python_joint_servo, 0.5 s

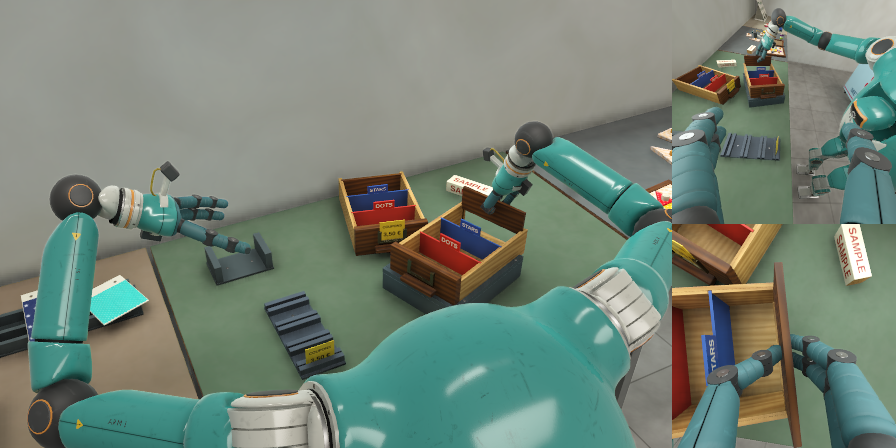R joints 48 72 -19 88 -110 82 -91, 567 -457 138, 40 1 -92, 29 -95 12, 1, tips 0 -8 143, 12 9 147, -12 9 147. L joints 61 57 -4 95 -56 92 -123, 448 170 362, -7 -89 -45, -99 2 12, 126, tips 0 75 145, 12 -74 147, -12 -74 147. Torso joints 466. Base. Camera -421 349 970, 75 -32 -57, -41 -91 -3
right.servo_j([0.846, 1.263, -0.331, 1.530, -1.919, 1.433, -1.582])
right.gripper.move(0.001)
right.move_thumb(0.000, -0.008, 0.143)
right.move_index(0.012, 0.009, 0.147)
right.move_middle(-0.012, 0.009, 0.147)
left.servo_j([1.066, 1.001, -0.064, 1.656, -0.975, 1.607, -2.145])
left.gripper.move(0.126)
left.move_thumb(0.000, 0.075, 0.145)
left.move_index(0.012, -0.074, 0.147)
left.move_middle(-0.012, -0.074, 0.147)
torso.move(0.466)
base.move(0.000, 0.000, 0.000)

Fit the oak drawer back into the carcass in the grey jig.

right.servo_j([0.839, 1.260, -0.334, 1.530, -1.923, 1.424, -1.583])
right.gripper.move(0.000)
right.move_thumb(0.000, 0.015, 0.129)
right.move_index(0.012, -0.014, 0.135)
right.move_middle(-0.012, -0.014, 0.135)
